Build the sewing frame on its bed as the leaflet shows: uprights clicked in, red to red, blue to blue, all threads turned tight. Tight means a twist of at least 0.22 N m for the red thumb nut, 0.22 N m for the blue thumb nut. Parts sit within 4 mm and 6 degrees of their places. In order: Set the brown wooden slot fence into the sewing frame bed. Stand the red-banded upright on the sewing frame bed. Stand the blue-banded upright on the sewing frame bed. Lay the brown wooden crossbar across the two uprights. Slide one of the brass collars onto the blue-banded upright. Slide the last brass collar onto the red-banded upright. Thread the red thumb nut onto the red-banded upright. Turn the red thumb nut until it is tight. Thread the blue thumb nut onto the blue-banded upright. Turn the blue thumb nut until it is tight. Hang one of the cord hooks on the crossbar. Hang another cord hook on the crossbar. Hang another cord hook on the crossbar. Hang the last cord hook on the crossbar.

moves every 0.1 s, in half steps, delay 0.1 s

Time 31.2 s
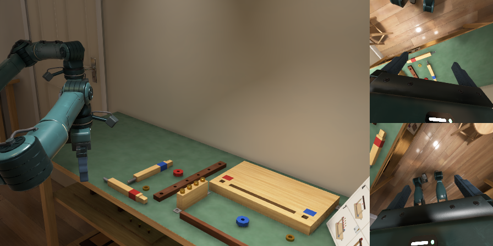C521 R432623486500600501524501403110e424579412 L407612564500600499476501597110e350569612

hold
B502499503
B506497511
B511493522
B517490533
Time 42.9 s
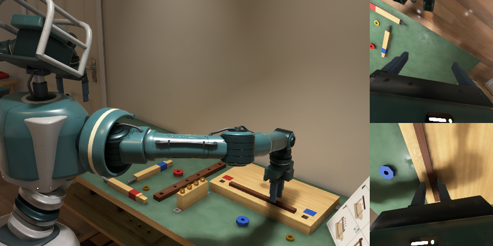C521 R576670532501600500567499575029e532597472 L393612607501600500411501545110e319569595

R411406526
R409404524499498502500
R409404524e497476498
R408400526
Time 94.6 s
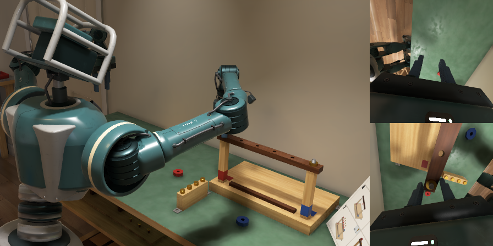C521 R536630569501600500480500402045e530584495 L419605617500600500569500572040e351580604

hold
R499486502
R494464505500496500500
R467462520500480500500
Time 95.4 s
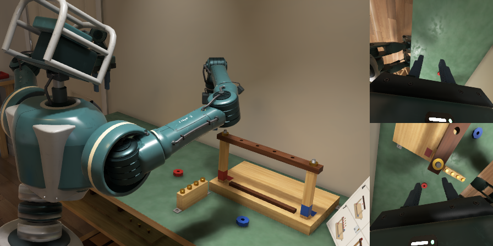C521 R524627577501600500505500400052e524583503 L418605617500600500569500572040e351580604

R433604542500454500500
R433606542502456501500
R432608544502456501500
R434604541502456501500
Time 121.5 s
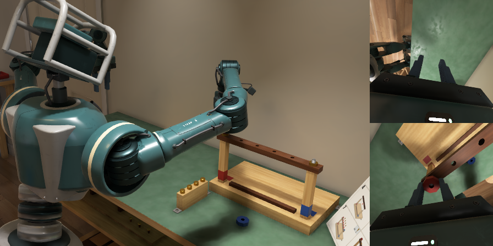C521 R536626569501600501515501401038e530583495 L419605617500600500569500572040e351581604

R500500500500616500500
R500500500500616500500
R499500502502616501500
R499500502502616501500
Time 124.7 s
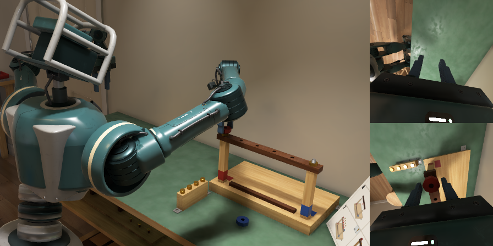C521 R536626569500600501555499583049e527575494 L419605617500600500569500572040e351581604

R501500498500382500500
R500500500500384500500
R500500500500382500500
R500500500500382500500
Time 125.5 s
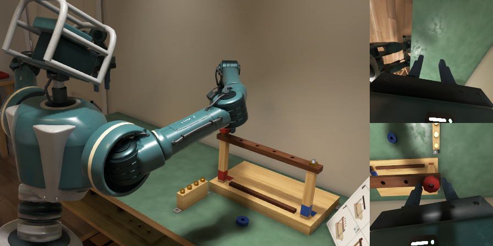C521 R536626569500600501409500542049e529580495 L419605617500600500569500572040e351581604

R500500500500384500500
R500500500500384500500
R500500500500382500500
R500500500500384500500
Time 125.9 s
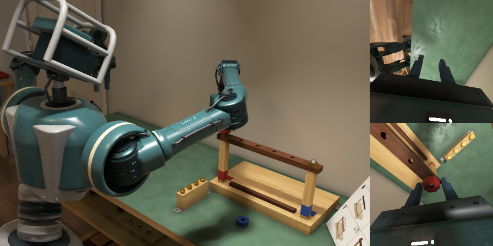C521 R536626569500600501409501459049e529581495 L419605617500600500569500572040e351581604

R500500500500384500500
R500500500498382499500
R500500500498384499500
R500500500500390500500e500498500
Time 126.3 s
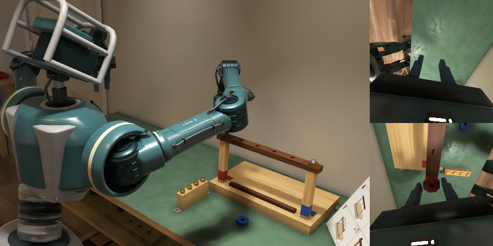C521 R536626569500600501470501405049e530583495 L419605617500600500569500572040e351581604

R500500500500432500500
R500500500500472500500
hold
hold
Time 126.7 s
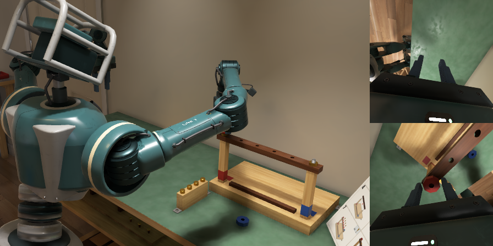C521 R536626569500600501523501403049e530583495 L419605617500600500569500572040e351580604

R500500500500502500460
R500500500500510500460
R500500500500548500460
R500500500500588500490
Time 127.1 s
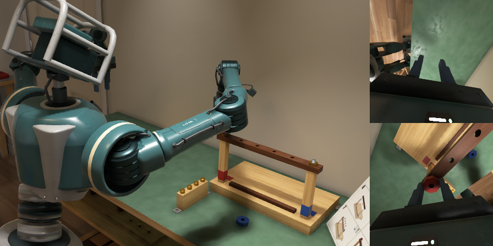C521 R536626569500600501520501402039e530583495 L419605617500600500569500572040e351581604

R500500500500608500490
R500500500500612500490
R499500502500612500500
R499500502500612500500
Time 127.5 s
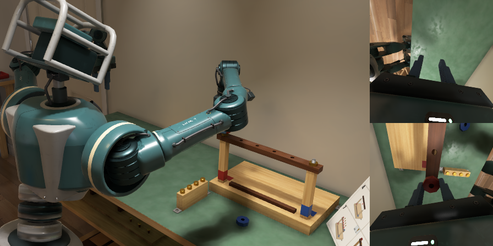C521 R536626569500600501452501412038e529582495 L419605617500600500569500572040e351581604

R500500500502612501500
R500500500502612501500
R499500502500612500500
R499500502500612500500e496488499
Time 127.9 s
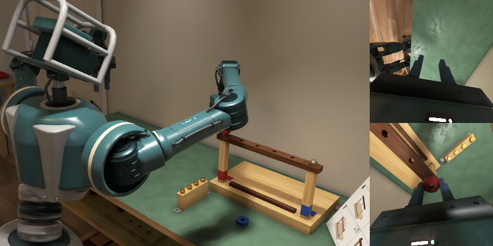C521 R536626569500600501403501475038e529581495 L419605617500600500569500572040e351581604

R500500500502612501500
R500500500502612501500
R500500503500612500500
R500500503500612500500
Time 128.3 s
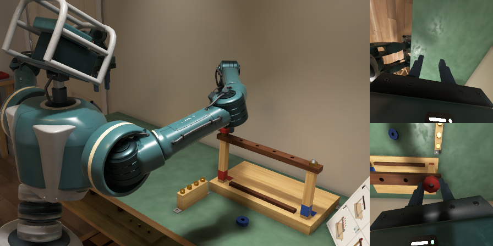C521 R536626569500600501416500554038e529579494 L418605617500600500569500572040e351581604

R500500500503612500500
R500500500500608500500
R502500501500592500500
R500500500501576498500
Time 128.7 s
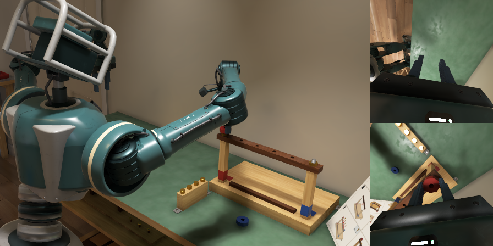C521 R536626569500600500489500599038e528578495 L419605617500600500569500572040e351581604

R500500500500560500500
R502500501500544500500
R500500500501526498500
hold
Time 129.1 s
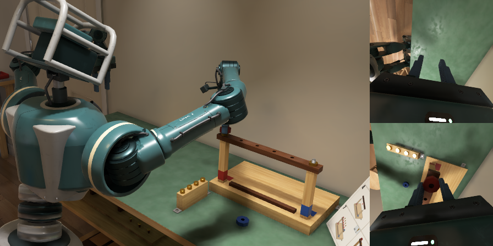C521 R536626569500600501524499597038e528577495 L419605617500600500569500572040e351581604

hold
hold
R502500501500504500514
hold
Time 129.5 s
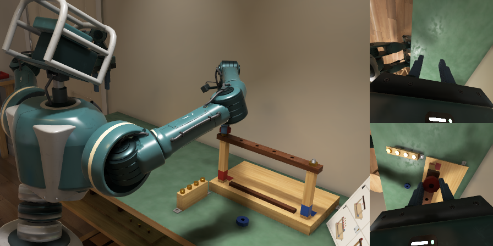C521 R536626569500600501527499596038e528577494 L419605617500600500569500572040e351581604

hold
hold
R500486500
R500464500501498498500
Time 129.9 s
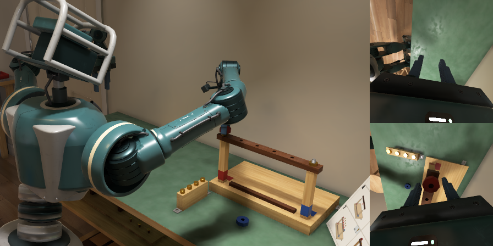C521 R536626569500600500528499596052e528577495 L419605617500600500569500572040e351581604

R502450491501476498500e494472491
R506448472500444500500
R512462451499416502500
R514488438500404500500
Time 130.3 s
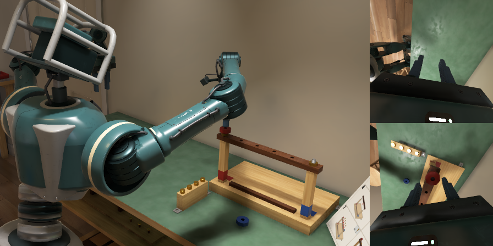C521 R537617567501600501509499600052e527573492 L418605617500600500569500572040e351580604

R516512432500396500500
R516534432500396500500
R515554434499396502500
R515574434499396502500
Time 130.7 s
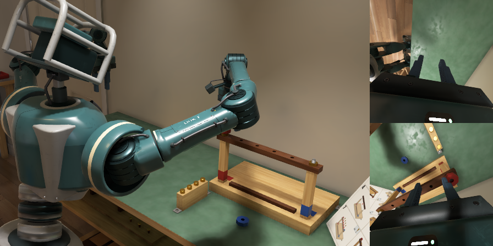C521 R540619553500600501441499581052e534576479 L419605617500600500569500572040e351580604

R514584435500396500500e523542432
R514592435500394500500e519546432
R515594436500394500500e514546435
R514594438500396500500e508542439
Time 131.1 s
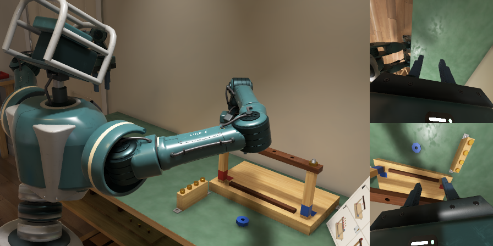C521 R543638538500600501400500507052e540588461 L418605617500600500569500572040e351581604

R514594438500396500500
R512594437500396500500
R514592438500398500500
R514590441499402502500
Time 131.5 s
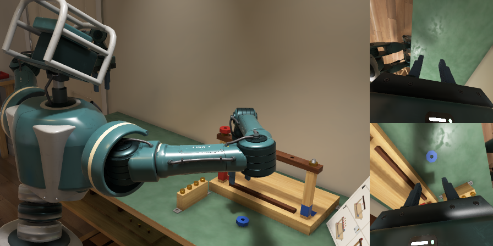C521 R545656526500600501417501444052e541594451 L419605617500600500569500572040e351581604

R509578454499424502500
R505560474500456500500
R502536491500482500500
R501516498
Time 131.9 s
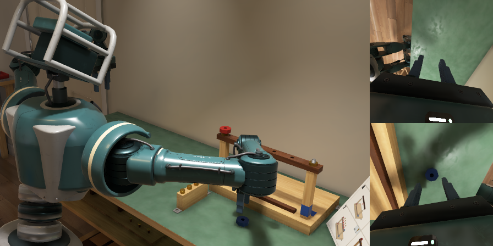C521 R548672516500600500458500409052e540601443 L419605617500600500569500572040e351581604

hold
hold
hold
hold
R501516498501500498500
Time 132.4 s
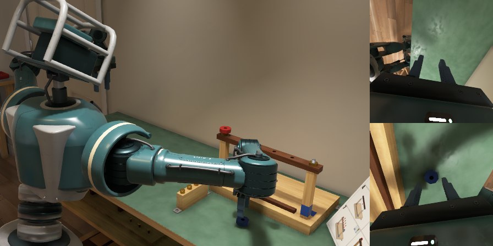C521 R548674516500600500460500408052e540601444 L419605617500600500569500572040e351581604

R502532497e500506503
R502538497e501506506
R503532500e501508508
R500528500e501508506
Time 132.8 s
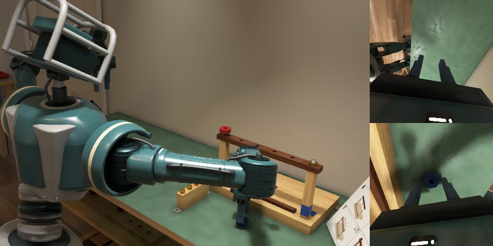C521 R548680516500600500460500408052e540602444 L419605617500600500569500572040e351580604

R499522502
R500514500
hold
hold
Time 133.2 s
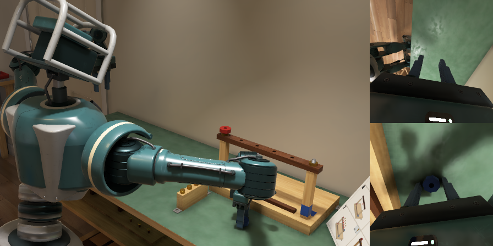C521 R548684516500600500460500408052e540604445 L419605617500600500569500572040e351580604

hold
R500500500500500500460
R500500500500500500460
R500500500500500500460
R500500500500500500461
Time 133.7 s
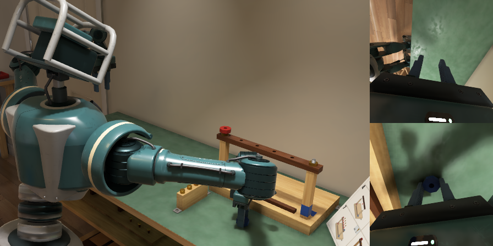C521 R548684516500600500460501408038e540604445 L419605617500600500569500572040e351580604

hold
hold
R502486501
R502462501500498500500
R513432500500494500500
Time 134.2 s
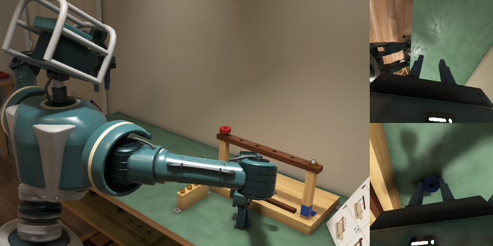C521 R548682516500600501460501408038e540603445 L419605617500600500569500572040e351580604

R534406498500488500500
R552392497500482500500
R560388497500478500500
R562386497500476500500e500462510
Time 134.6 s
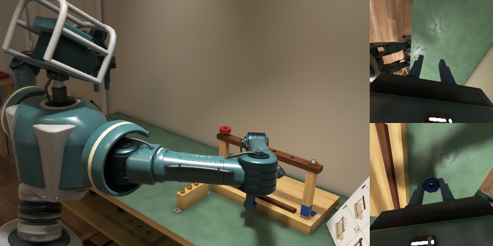C521 R556662515500600501470501405038e539597442 L419605617500600500569500572040e351580604

R564384498498476499500
R564384498498478499500
R562386497500478500500
R564388498500476500500
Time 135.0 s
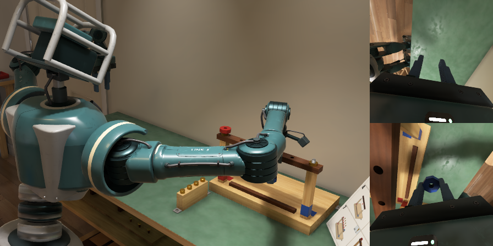C521 R568641515500600501484501401038e539591445 L418605617500600500569500572040e351580604

R566390499498476499500
R571412498498476499500
R578444499500474500500
R581474498500474500500
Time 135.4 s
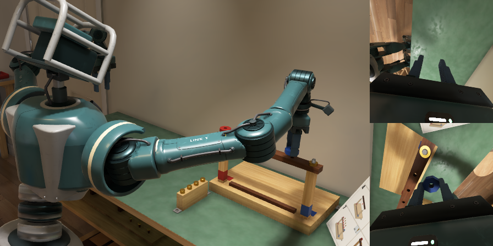C521 R582618514500600501502501400038e539583456 L418605617500600500569500572040e351580604

R570496497498478496500
R550512500495482494500
R528520499498490496500
R512518501502500501500
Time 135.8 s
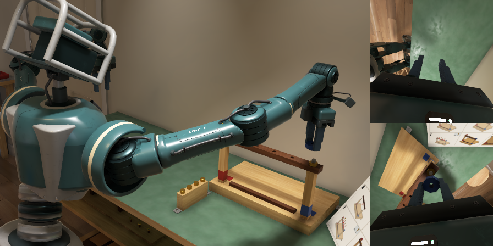C521 R596616513501600499518499402038e538581470 L419605617500600500569500572040e351580604

R503512500
hold
hold
hold
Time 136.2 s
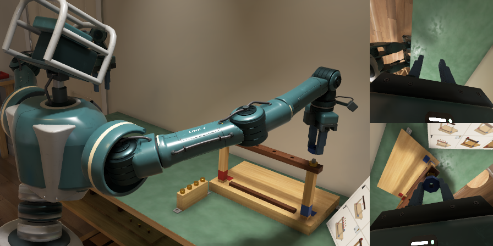C521 R597618513500600500518500402038e538582471 L419605617500600500569500572040e351580604

R503512500498500496500
R504524501496498495500
R503526500500500497500
R502516501504500501500
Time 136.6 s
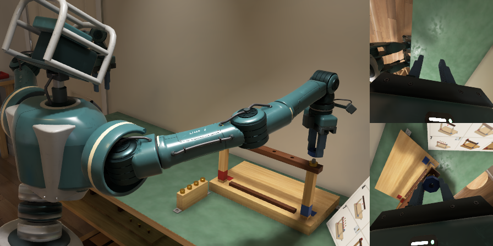C521 R598622514502600499518499402038e539584469 L419605617500600500569500572040e351580604

R500510500
R500508500
R499510502
R499510502500504500500
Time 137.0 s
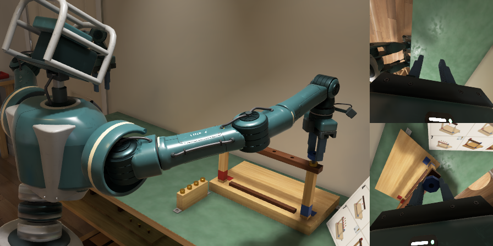C521 R598624513502600501518500402038e539584468 L419605617500600500569500572040e351580604

R500508500500516500500
R502504501500534500500
R502504501500568500500
R502504501500598500500
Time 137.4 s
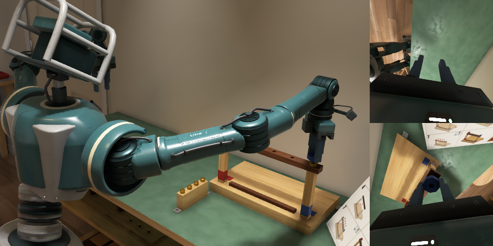C521 R598625514502600500501500400038e539585468 L418605617500600500569500572040e351580604

R502504501500612500500
R502504501501614498500
R502504501503616500500e499494494
R502504501503614500500
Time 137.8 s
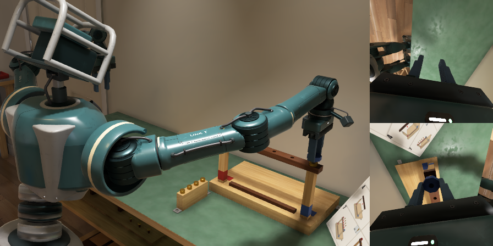C521 R598625514502600500429501429038e539585468 L418605617500600500569500572040e351580604

R502504501501616498500
R502504501501616498500
R502504501501616498500
R502504501501614498500
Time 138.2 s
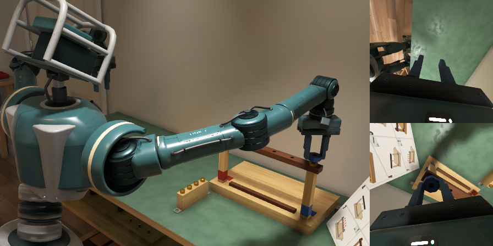C521 R598625514501600499400501505038e539584469 L418605617500600500569500572040e351580604

R502504501501616498500
R502504501501614498500
R502504501501614498500
R502504501501616498500
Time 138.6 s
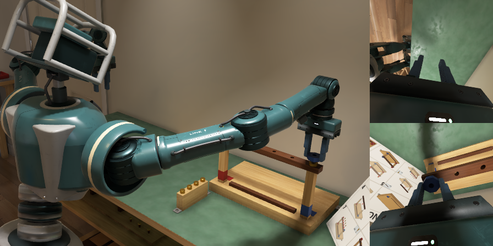C521 R598625514500600499436501577038e539584469 L418605617500600500569500572040e351580604

R502504501501616498500
R502504501501616498500
R502504501501614498500
R502504501500614497500
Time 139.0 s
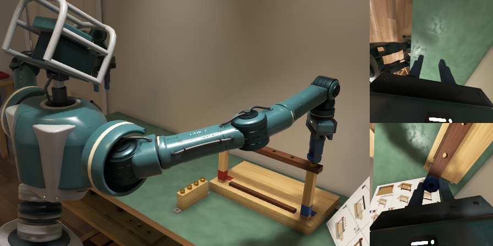C521 R598625514500600500513500599038e539584469 L418605617500600500569500572040e351580604

R502504501500616497500
R502504501501616498500
R502504501500616500500
R502504501500616500500e498494499
